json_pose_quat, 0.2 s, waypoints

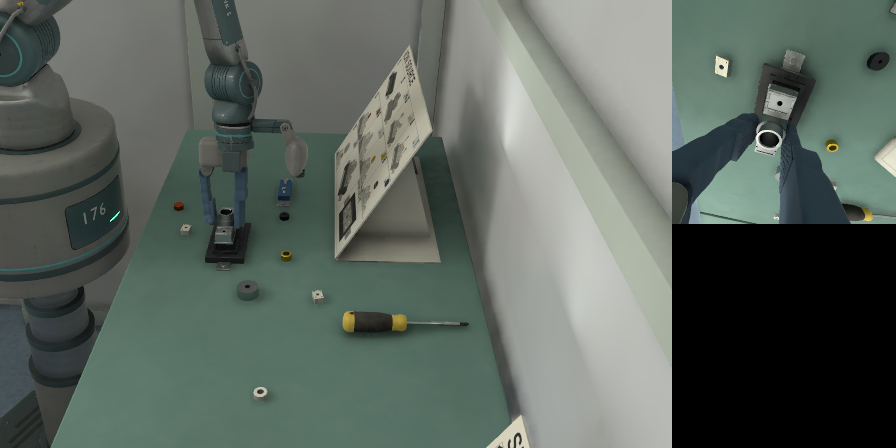R 410 80 879, 11 -24 -97, 91 42 0, 32. Camera 1051 -894 1601, -35 77 -53, 90 43 3
{"arm": {"position": [0.410, 0.080, 0.879], "rotation": [0.110, 0.535, 0.835, -0.071], "gripper": 0.032}}

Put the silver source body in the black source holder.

{"arm": {"position": [0.409, 0.081, 0.879], "gripper": 0.020}}
